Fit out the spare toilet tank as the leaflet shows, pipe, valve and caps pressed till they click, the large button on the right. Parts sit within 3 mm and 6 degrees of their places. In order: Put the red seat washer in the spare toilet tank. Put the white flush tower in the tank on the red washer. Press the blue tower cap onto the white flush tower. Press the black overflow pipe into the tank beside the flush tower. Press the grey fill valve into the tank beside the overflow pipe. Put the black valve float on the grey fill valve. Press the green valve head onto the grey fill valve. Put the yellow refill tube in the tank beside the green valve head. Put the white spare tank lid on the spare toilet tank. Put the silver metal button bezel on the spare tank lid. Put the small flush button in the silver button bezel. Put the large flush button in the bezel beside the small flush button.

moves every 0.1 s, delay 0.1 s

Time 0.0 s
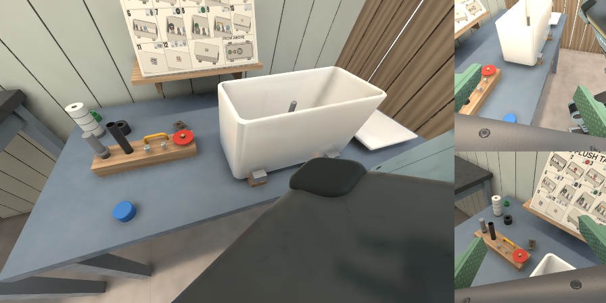C549 R507485320428537559552471581110e616497301 L418514255576534555549526417110e379556176 E460549

hold
R500498500 L500498500
R501493499e503492494 L500493500e501493500
R501486499e504483491 L501486499e501486499
R501481498e504478490 L501481499e502481499
R501477499e503475489 L500477500e502479502
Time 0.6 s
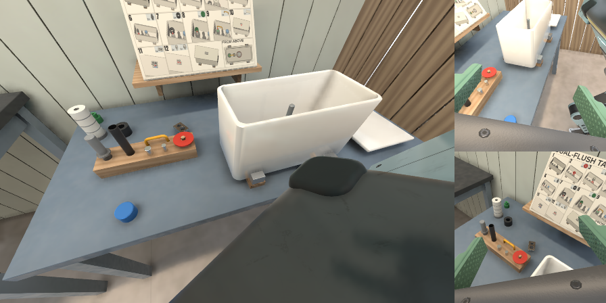C549 R507485320428537559552471581110e616495298 L417514256576534555549526417110e379555177 E460549

R500473500e503474489 L500474500e501476503
R500478500e502477492 L500478500501500501500e501479501
R500481500501500501500e502479494 L500481500e502481500
R500481500e503478494 L500480500e502480500
R500478500500500500500e502476493 L500477500e502478500
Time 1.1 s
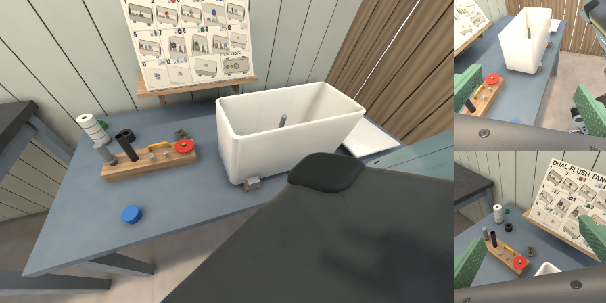C549 R505483322428535560552470580110e616494296 L416512258576534555548528417110e378555180 E460549

R500478500e501476493 L500478500e502478500
R500479500e501477493 L500479500e502479500
R500481500e502478494 L500482500e502481499
R500480500e502477494 L500481500e502480499
R500479500e502476493 L500480500e502479499
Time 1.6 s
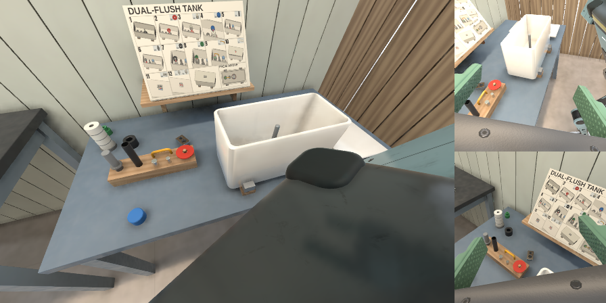C549 R503483324428536559552471580110e615493295 L414512260576534555548527417110e377556182 E460549

R500480500e502476493 L500479500e503479500
R500481500e502476493 L500480500e503480499
R500483501e502476492 L500483500e503481498
R499489502e503477493 L499489501499500500500e504484496
R498495501e502483495 L499496501499500499500e504491497
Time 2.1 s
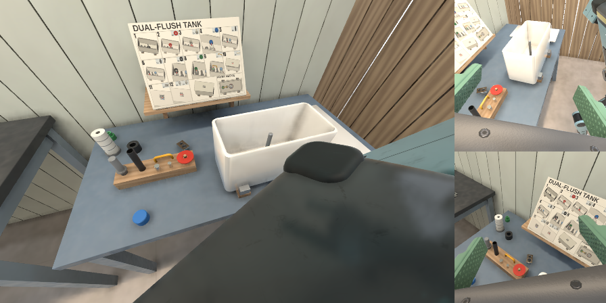C549 R500486329428536559552471580110e613491294 L410515264576534555548527417110e375556185 E460549

R499499501 L499500501
R500501501499500499500
hold
hold
L500499500
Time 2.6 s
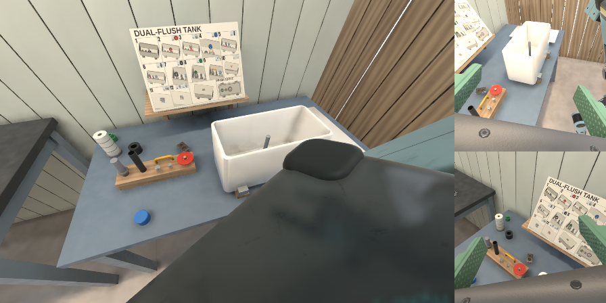C549 R499488330428537559551471581110e612491294 L410517265576534555549526417110e375558185 E460549

R500499500
R501500501500501501500
R504500504
R507500506499502501500
R509501508498504501500e504503497
R512502511497505502500e505504495
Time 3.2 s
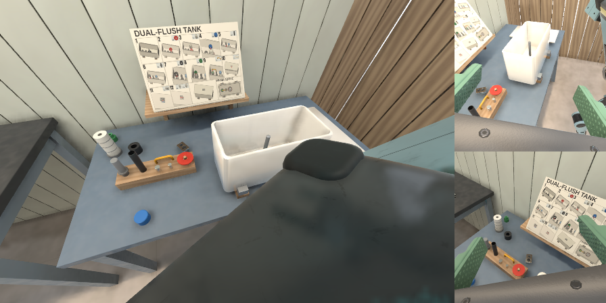C549 R501488331429537560553472580110e613492295 L410517265576534555549526417110e375558186 E460549

R515502513497506502500e507506497
R518503515496507503500e508508498
R520505517495507503500e508510498
R521507518495508503500e509511498
R523508519494509503500e509512498
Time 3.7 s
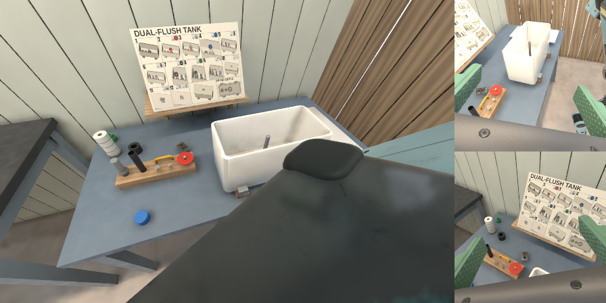C549 R509490339434538565563480575110e617496293 L410517265576534555549526417110e375558186 E460549

R525510519493509504500e510513498
R527512520492509504500e511515498
R528514521492510504500e510516499
R527517521491510505500e509518500
R527520520491510505500
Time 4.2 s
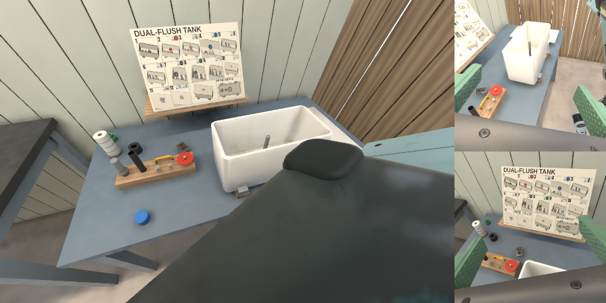C549 R524496349443542570576495565110e623505293 L410517265576534555549526417110e375558186 E460549

R526523518490510504500
R525525517489510504500
R523527517489510504500e506520504
R520530516488509504500e505522507
R517532514488508504500e504522508
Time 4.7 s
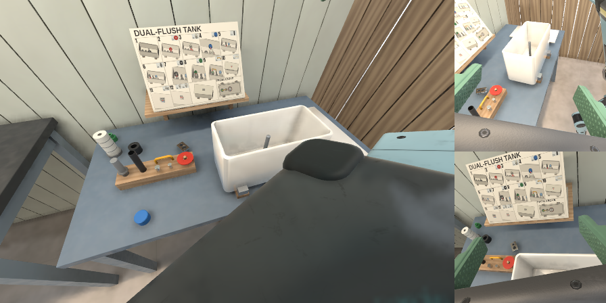C549 R538508359451551571586514549110e627516294 L410516265576534555549526417110e375558186 E460549

R515533512488508503500e503521508
R512534510488507502500e501522510
R508535509488506502500e498521512
R505534508488506501500e497519513
R502535506488506500500e496519514
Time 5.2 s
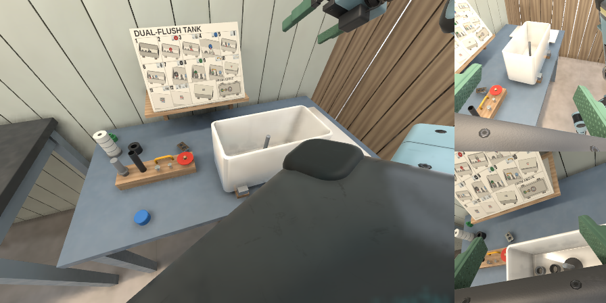C549 R545527366457564564590530532110e629528299 L410517265576534555549526417110e375558186 E460549

R499534504488505500500e495517514
R498532503489504499500e493514514
R496530502490504498500e492513515
R494530500490504497500e491512516
R494527500491503496500e491511516
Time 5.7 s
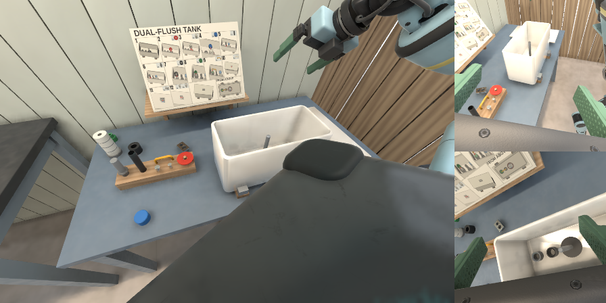C549 R545545368462576552592534516110e626537306 L410516265576534555549526417110e375558186 E460549

R494526499492503496500e491508514
R494523498493503495500e491505514
R494521497493502494500e491503514
R494519498494502494500e491502513
R495518498495503494500e491501512
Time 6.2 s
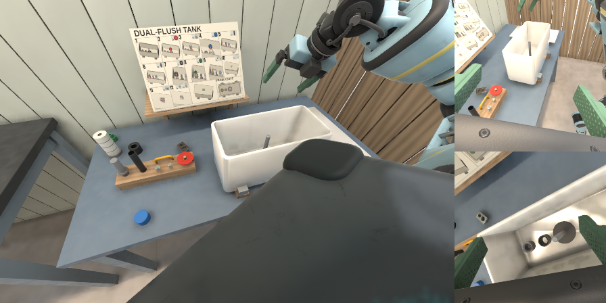C549 R541559368472586542596528506110e621541314 L410516265576534555549526417110e375558186 E460549

R497516498496503494500e492500511
R498513498497503494500e492499510
R499511498497503493500
R499510499498502493500
R500508499498502494500
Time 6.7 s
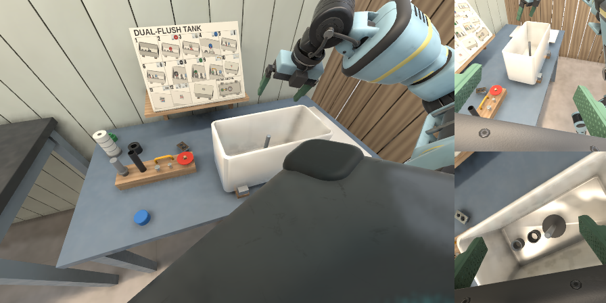C549 R540567367486592536599516498110e615540321 L410516265576534555549526417110e375557186 E460549

R502507499499503494500
R502506500499503495500e495496505
R502505500499502495500e495496505
R502504500500502495500e495498505
R502504499500502496500e495500504
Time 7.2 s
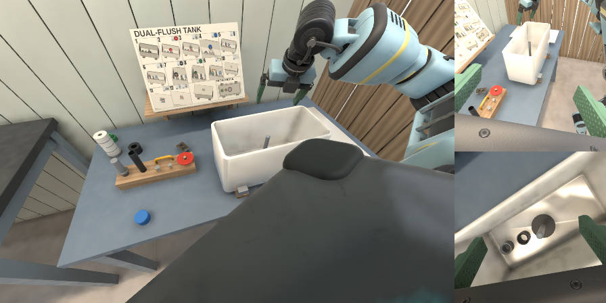C549 R540571367496594534600507494110e612540323 L410517265576534555548527417110e375558186 E460549

R502502500500501497500e497499503
R502502500500501497500e499492501 Le499499500
R502501500500501498500
hold
R501500500500501499500
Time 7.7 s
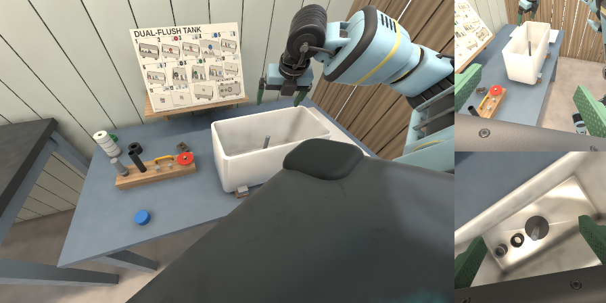C549 R541572367502594534600501492110e611538324 L410517265576534555549526417110e375558185 E460549

hold
hold
hold
hold
L500500501500499501500
L499501504501498502500
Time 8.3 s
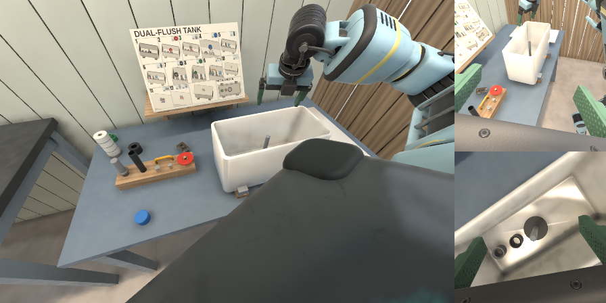C549 R541573367503594534600500491110e611538325 L410517265576534556549527417110e375558185 E460549

L497501507502498502500
L496501510503497503500
L494502513505495505500e499496499
L493502515506494507500e499496497
L491502517507493508500e499495499
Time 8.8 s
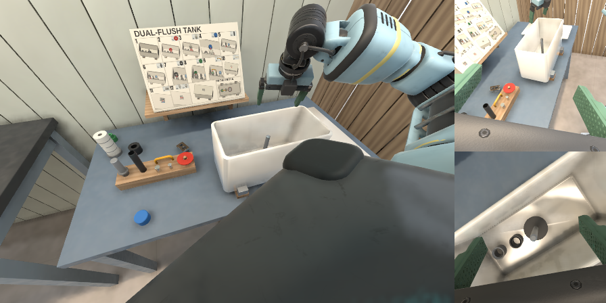C549 R541572367503594534600500491110e611538325 L407518271568536563552537423110e375556185 E460549

L489502520508493510500e500496500
L487502522509492512500e500496501
L485501523510491513500e499495500
L483500523511491515500e499495500
L481498523512490518500e499493500
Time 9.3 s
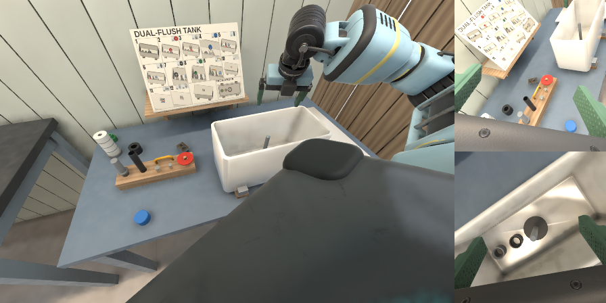C549 R541573367503594534600500491110e611538325 L400518282552537577552558438110e375555186 E460549

L480496524513490520500e499493500
L478495524513490522500e499493500
L477491522514491524500e499492499
L477488520515491527500e499492498
L477486519515491530500e500492499
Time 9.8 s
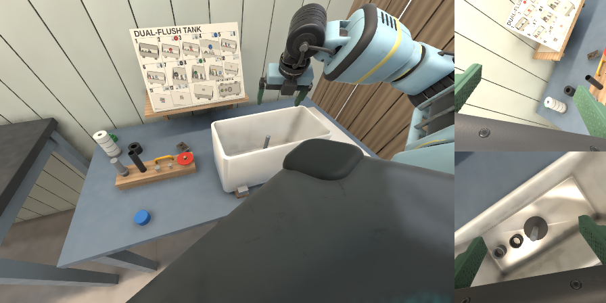C549 R541572367503594534600500491110e611538324 L389515295522530593530588464110e374551186 E460549

L479482517515492532500e500492500
L483479514515492535500e499492498
L487478512515493537500e499492498
L492474509515494539500e500491499
L497473507514495540500e500491498
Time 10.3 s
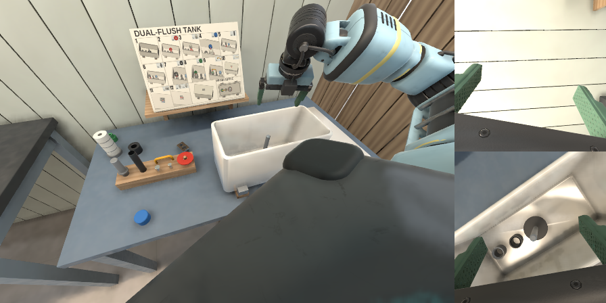C550 R541573367503594534600500491110e611538325 L379502303494503600463593495110e374546186 E460549

L503475505513496542500e500490499
L510475503513497544500e500491499
L517477502513498545500e500491499
L524482500512498546500e500492498
L530487499512499547500e500492498
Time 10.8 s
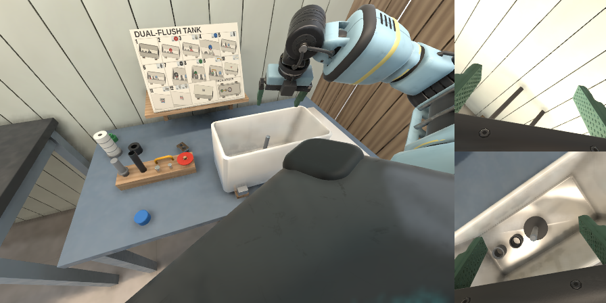C549 R541573367503594534600500491110e611538325 L385491305497476597409542508110e374541185 E460549

L535493498511501548500
L537502498510502548500
L540508496509503548500
L540517496508503548500
L539525495508505548500
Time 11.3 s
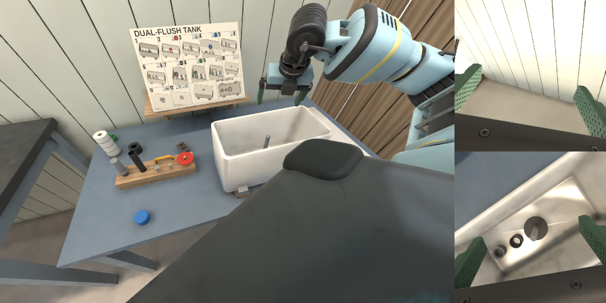C549 R541572367503594534600500491110e611538325 L408492303531468590418443509110e374535183 E460549

L536533494507506547500e501493497
L532539492506507546500
L527545491505508545500
L522549490504509544500
L515552489502510542500
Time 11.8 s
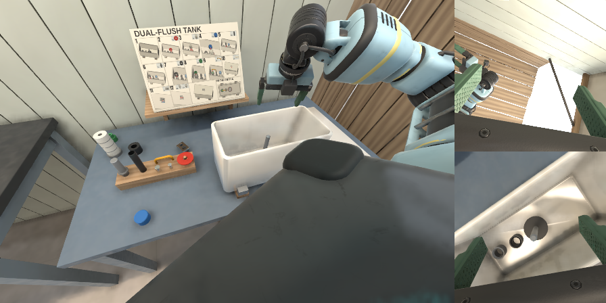C549 R541572367503594534600500491110e611538325 L423512299557495582485401505110e375532181 E460549

L509554487501511541500
L502554486500511539500
L496552485499511537500
L491550484498511535500
L486547483497511533500
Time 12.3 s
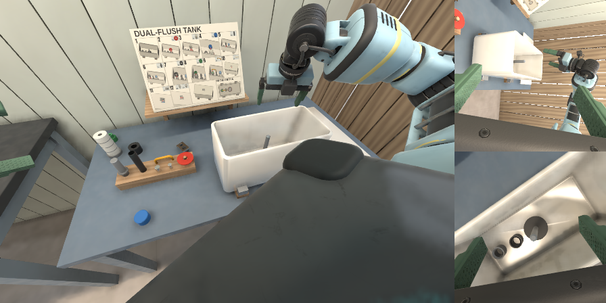C549 R541572367503594534600500491110e611538325 L424543291558543569562421497110e375528179 E460549

L482544483496511531500
L480540483496511528500
L478535483495511526500
L477531483495510524500
L477526484495508522500e502492497
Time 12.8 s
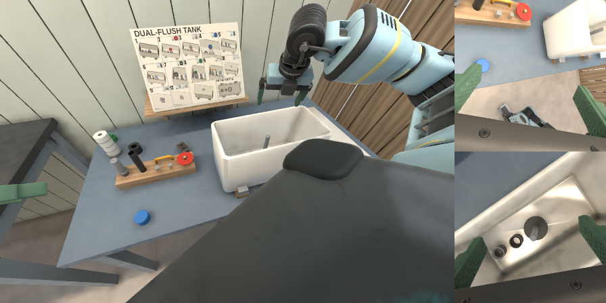C549 R541572367503594534600500491110e611538325 L414563283541572556590459486110e376527177 E460549

L478522485495507520500e502492498
L479518487495507517500
L481516488494506515500
L483512489495505513500
L486509491496504510500
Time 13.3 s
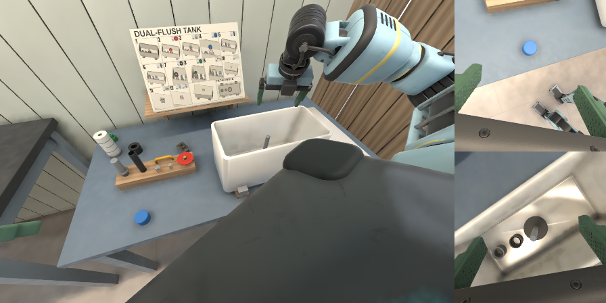C549 R541573367503594534600500491110e611538325 L402574276520587544597489476110e376525176 E460549

L488507492497503508500
L491505495498502506500
L495503497498501504500
L498501499499501502500
hold
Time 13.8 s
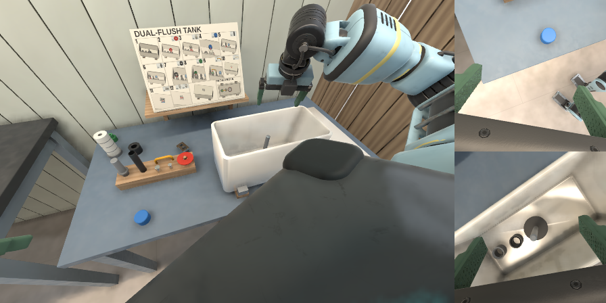C549 R541573367503594534600500491110e611538325 L397577273511591540596500473110e376525175 E460549

hold
B500500499
B504496492
B510490479
B517482464
B522475451
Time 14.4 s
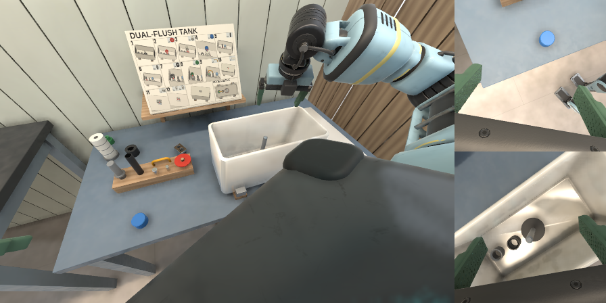C549 R541572367503594534600500491110e613538326 L397577273512591540596500472110e376525180 E460549

B526470441
L501500501 B529467434
B531466432
B530466432
B528467436
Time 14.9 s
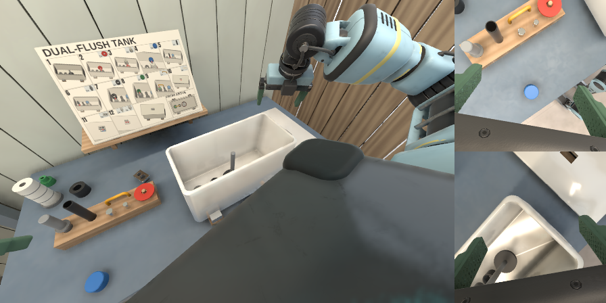C549 R541573367503594534600500491110e614538324 L397577273512591540596500472110e376525181 E460549

B525471442
L501499498 B521477453
B516483465
B509490480
hold
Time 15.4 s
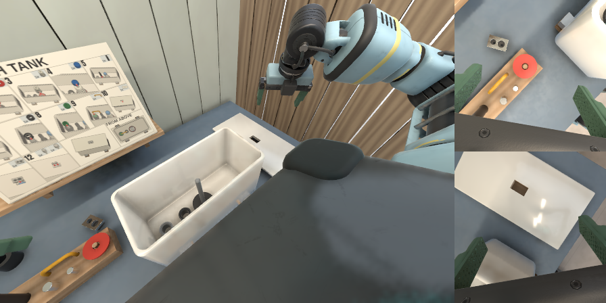C550 R541573367503594534600500491110e611538324 L397577273512591539596500472110e376525176 E460549

hold
hold
hold
hold
hold
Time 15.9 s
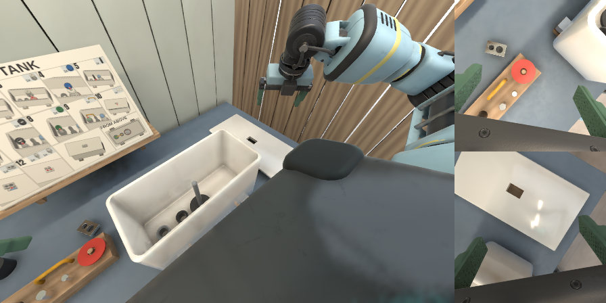C549 R541573367503594534600500491110e611538325 L397577273512591540596500472110e376525175 E460549

hold
hold
hold
hold
E505500
E526499
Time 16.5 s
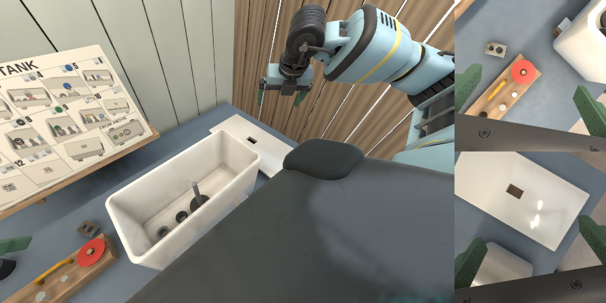C549 R541573367503594534600500491110e611538325 L397577273512591540596500472110e376525175 E460549

E558497
E590495
E610494
E613494
E598495
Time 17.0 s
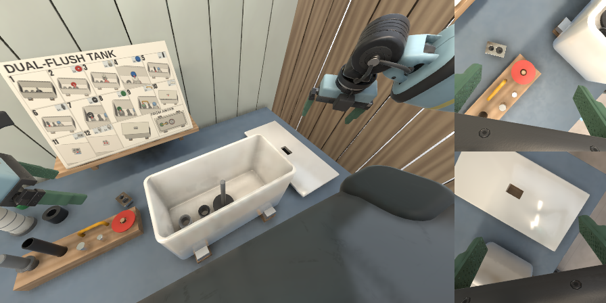C549 R582573346514594531592500460110e635538284 L416577303524591534582500443110e365525217 E478548

E566497
hold
hold
hold
hold
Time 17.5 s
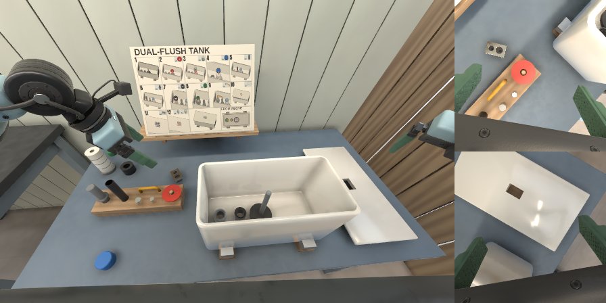C548 R617573309524594525572500430110e644539233 L446578327534591524557500418110e368525265 E499547

hold
hold
L501514500
L501529500
L502542500
L502550499500501500480e503516508
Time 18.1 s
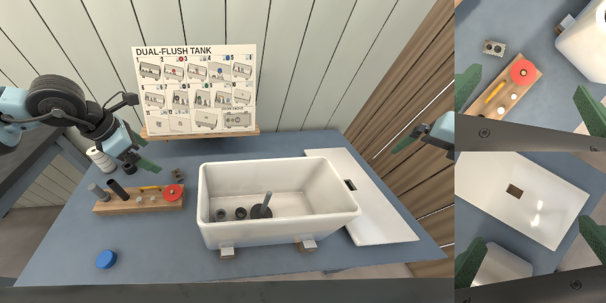C548 R617573309524594525572500430110e644539232 L447589327534591523557500418110e368530267 E499547

L502554499e503518509
L502554500e503519509
L503554499e507521512
L503549500e506518510
L501542499e505516508
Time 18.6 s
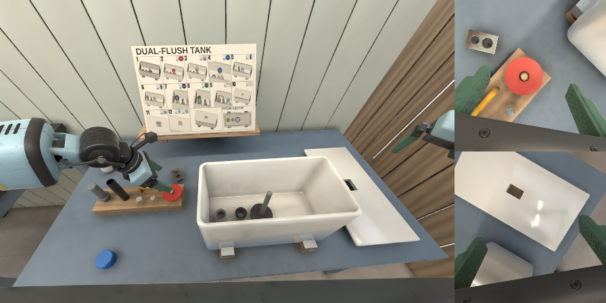C548 R617573309524594525572500430110e644539232 L448618327534591523556500417090e371540272 E499547

L500530499
L500514500
hold
hold
hold
L500500500
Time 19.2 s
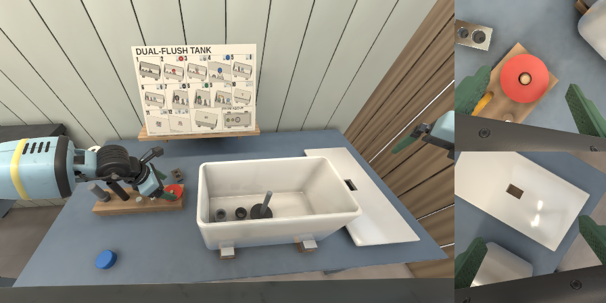C548 R617573309524594525572500430110e644539232 L448626327534591523556500417090e372543274 E499547

L500505501
L500515503
L500521503
L500522502
L500519501501500500500
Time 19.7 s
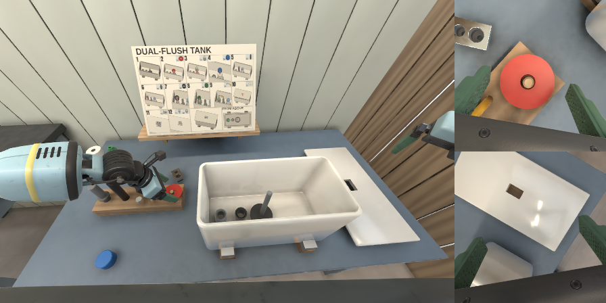C548 R617573309524594525572500430110e644539232 L448632328534591523556500417090e374546275 E499547

L500514500
L499509500
L500504500
hold
hold
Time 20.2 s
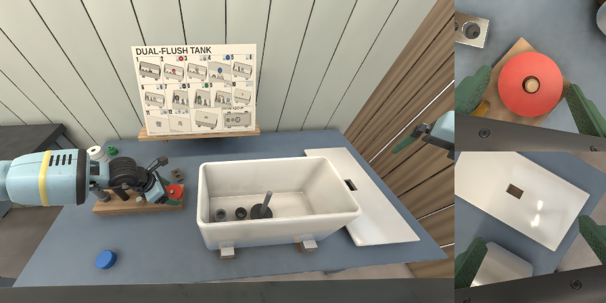C548 R617573309524594525572500430110e644539232 L448638328534591524556501417090e375550276 E499547

L500500500500500500460
L500500500500500500460
L500500500500500500460
L500500500500500500460
L500500500500500500490
L500500500500500500490
L500500500500500500490
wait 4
L500487500e499492499
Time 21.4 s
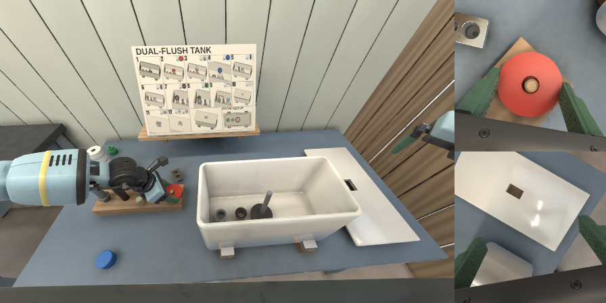C548 R617573309524594525572500430110e644539232 L448638328534591524556501417069e375550276 E499547

L501474500e496483497
L504465500500501500500
L508461498499502500500
L512454498500502500500
L514451497500503500500
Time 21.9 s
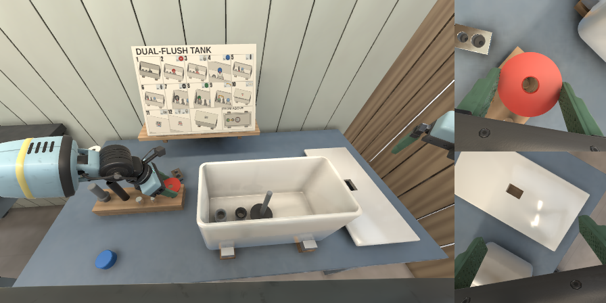C548 R617573309524594525572500430110e644539232 L450624328535591523555500416069e373542275 E499547

L516450497499503500500e502475500
L518451497499503500500e506474503
L522453496500504500500
L527457494500505500500
L534466493500507500500
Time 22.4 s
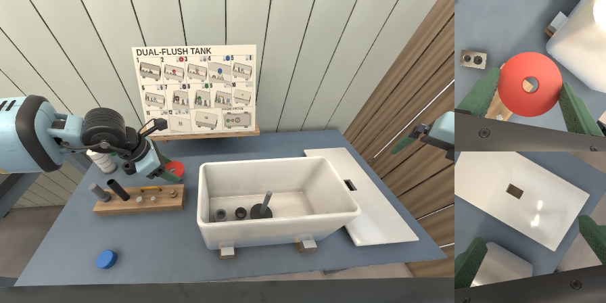C548 R617574309524594525572500430110e644539233 L459598326536591521550500413069e375531276 E499547

L542478491500508500500e526485521
L548491490500509500500e532488524
L551500489500509500500e536492526
L551505489500509500500
L551505489500509499500
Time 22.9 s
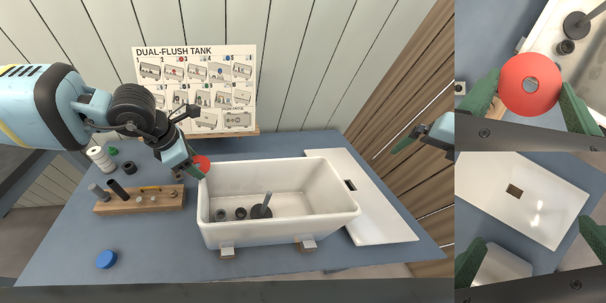C548 R617574309524594524572500430110e644539232 L483587320538591515536500407069e390523287 E499547

L551507489500509499500
L551507488500509500500e543501519
L551507488500509500500e547502517
L551507489500509499500e546505514
L549509489500509500500e544508511
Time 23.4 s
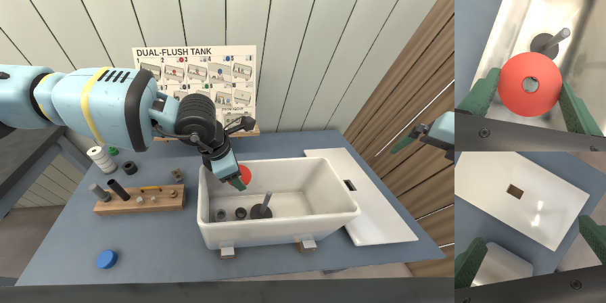C548 R617573309524594524572500430110e644539232 L514591312540591507518500402069e420525299 E499547

L546507490501509499500e544508508
L531516492500506500500e532513506
L515519496500503500500e515511503
L504510499e506506501
L500505500e499502500
